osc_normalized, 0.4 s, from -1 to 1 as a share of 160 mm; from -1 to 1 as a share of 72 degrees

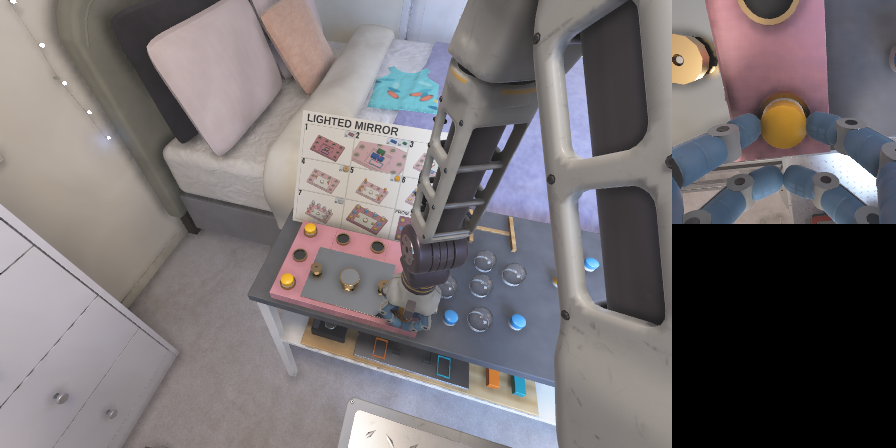R 542 148 54, 0 0 -100, -10 -100 0, 27, tips 18 -21 146, 18 22 146, -18 6 142, -18 -8 142. Base. Camera 247 211 672, 62 18 -76, 28 -96 0

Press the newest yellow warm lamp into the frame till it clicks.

[-0.009, -0.137, 0.099, 0.000, 0.000, 0.000, 0.41, 0.000, -0.028, -0.001, 0.000, 0.024, 0.004, 0.000, 0.105, 0.024, 0.000, -0.103, 0.027, 0.000, 0.000, 0.000]
